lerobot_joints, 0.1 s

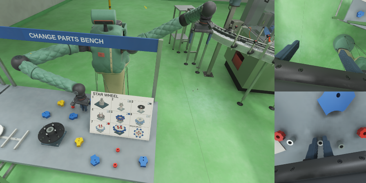R joints 95 39 -104 117 -91 79 90, 665 -85 18, 0 0 -100, -22 -98 0, 14. L joints 35 119 -11 98 119 -112 2, 418 738 514, 0 0 -100, 0 -100 0, 110. Torso joints 582. Base. Camera 1503 354 970, -75 -2 -66, -5 100 3
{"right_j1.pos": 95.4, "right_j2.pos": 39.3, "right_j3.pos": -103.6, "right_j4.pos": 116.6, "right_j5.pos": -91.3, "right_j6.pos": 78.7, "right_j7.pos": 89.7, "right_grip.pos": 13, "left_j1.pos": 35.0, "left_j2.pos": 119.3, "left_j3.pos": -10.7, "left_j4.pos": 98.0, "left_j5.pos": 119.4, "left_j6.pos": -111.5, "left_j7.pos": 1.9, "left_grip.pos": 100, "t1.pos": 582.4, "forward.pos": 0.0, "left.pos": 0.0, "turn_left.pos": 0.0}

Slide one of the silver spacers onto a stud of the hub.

{"right_j1.pos": 95.8, "right_j2.pos": 39.4, "right_j3.pos": -103.2, "right_j4.pos": 116.7, "right_j5.pos": -90.7, "right_j6.pos": 79.1, "right_j7.pos": 89.7, "right_grip.pos": 0, "left_j1.pos": 35.1, "left_j2.pos": 119.3, "left_j3.pos": -10.8, "left_j4.pos": 98.0, "left_j5.pos": 119.4, "left_j6.pos": -111.5, "left_j7.pos": 1.9, "left_grip.pos": 100, "t1.pos": 582.5, "forward.pos": 0.0, "left.pos": 0.0, "turn_left.pos": 0.0}
